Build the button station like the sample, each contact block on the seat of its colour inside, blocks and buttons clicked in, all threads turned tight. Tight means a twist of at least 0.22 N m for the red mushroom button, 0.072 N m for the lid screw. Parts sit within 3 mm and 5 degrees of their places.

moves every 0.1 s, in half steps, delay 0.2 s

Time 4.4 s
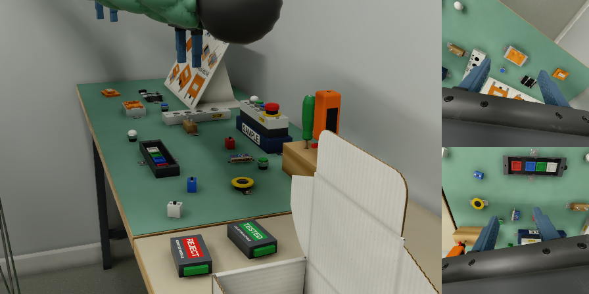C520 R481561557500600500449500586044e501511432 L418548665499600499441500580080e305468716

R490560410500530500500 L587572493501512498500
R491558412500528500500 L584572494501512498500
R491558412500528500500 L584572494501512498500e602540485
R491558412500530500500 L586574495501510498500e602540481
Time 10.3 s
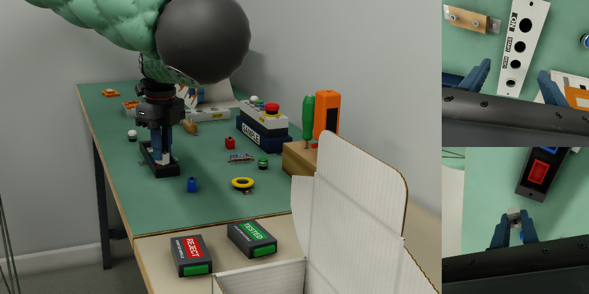C520 R465606544500600500568500573019e493525424 L480603660500600501466499594080e369498699

R469498612500538500500
R469498612500536500500e517570624
R470498611500536500500
R475498597501532498500
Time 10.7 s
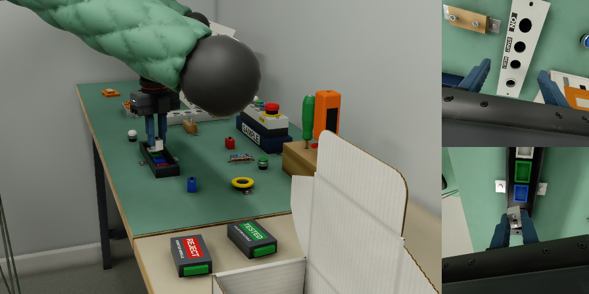C520 R459607568500600500585500552019e497541449 L480603660500600501466499594080e369498699

R476504578501528498500
R482510552503520499500
R490512529502512501500
hold
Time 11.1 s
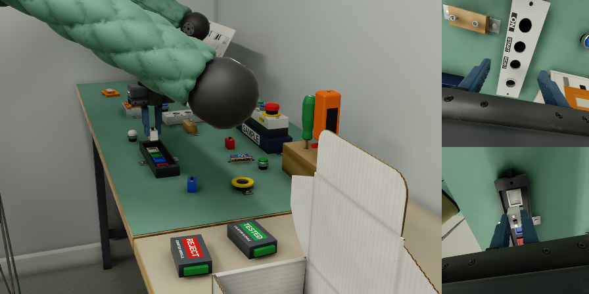C520 R455608585500600500594500534019e497551466 L480603660500600501466499594080e369498699

hold
hold
hold
hold
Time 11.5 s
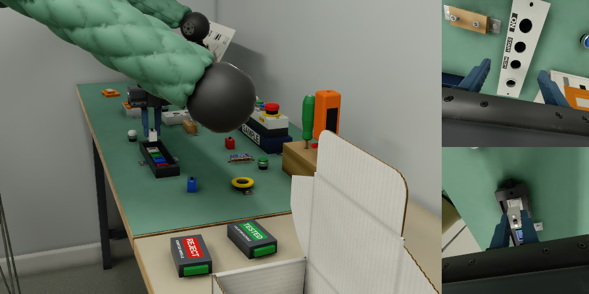C520 R454609586500600501595500532019e497552467 L480603660500600501466499594080e369498699

hold
hold
R497514501498500499500
R497528501
R497530501
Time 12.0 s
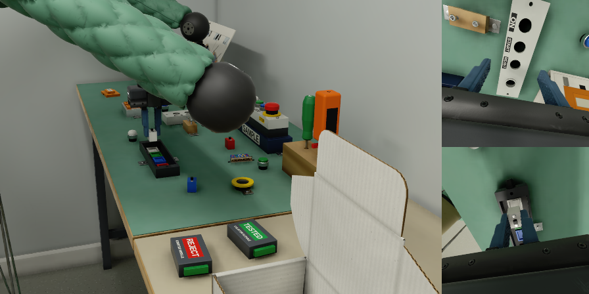C520 R454609586500600501595500532019e497552467 L480603660500600501466499594080e369498699

R497520501
R498512499
R498508499
hold
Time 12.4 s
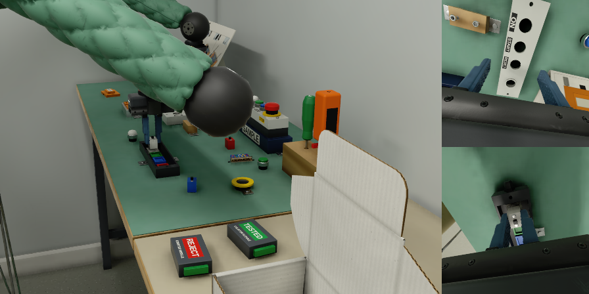C520 R454615586500600500595500532019e496554467 L480603660500600501466499594080e369498699

R496500503
R496502503
R495502502
R495500497
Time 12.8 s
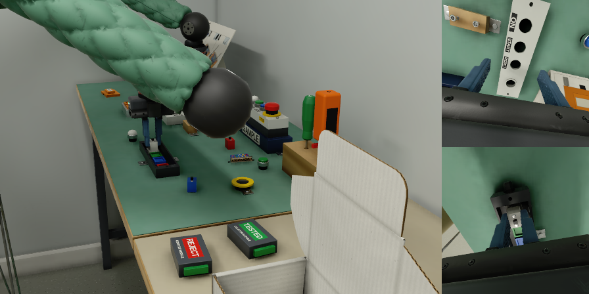C520 R454616586500600500595500532019e495555468 L480603660500600501466499594080e369498699

hold
R496502498
R498506499498500499500
R498512499
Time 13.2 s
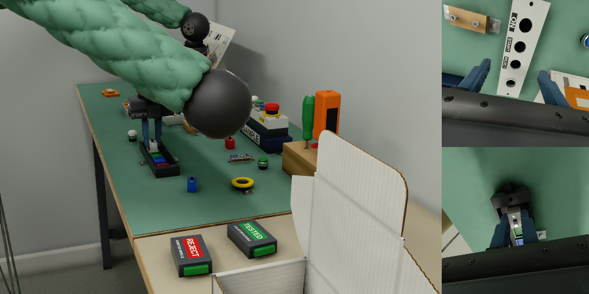C520 R454617586500600500595500532019e495555467 L480603660500600501466499594080e369498699

R498518499
R498526499
R498530499
hold
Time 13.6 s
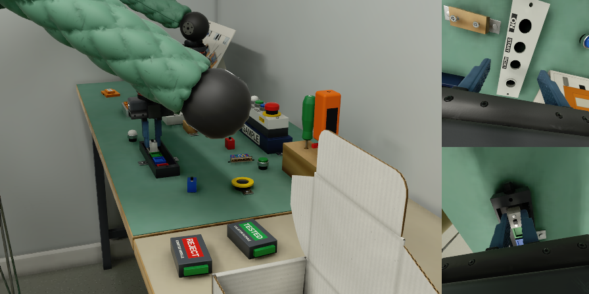C520 R454617586500600500595500532019e495555468 L480603660500600501466499594080e370498699

hold
R498518499
R498506499
R498500499
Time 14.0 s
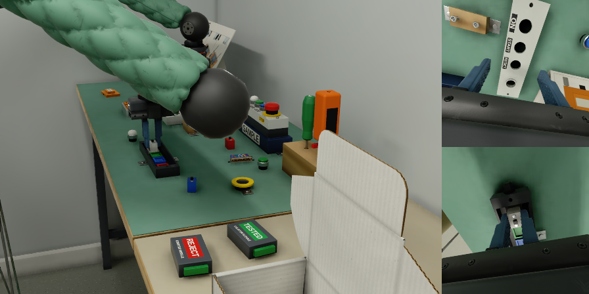C520 R454617586500600500595500532019e495555468 L480603660500600501466499594080e370498699

R498494499
hold
hold
hold
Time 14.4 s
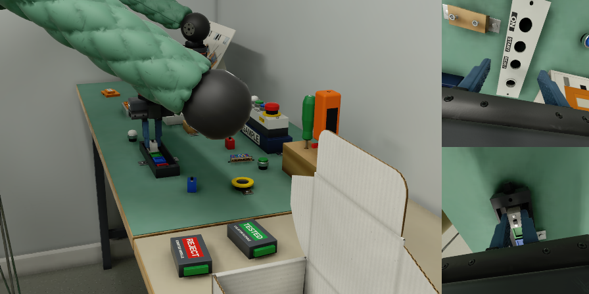C520 R454617586500600500595500532019e495555467 L480604660500600501466499594080e369498699

hold
R497496501500500500500
hold
hold
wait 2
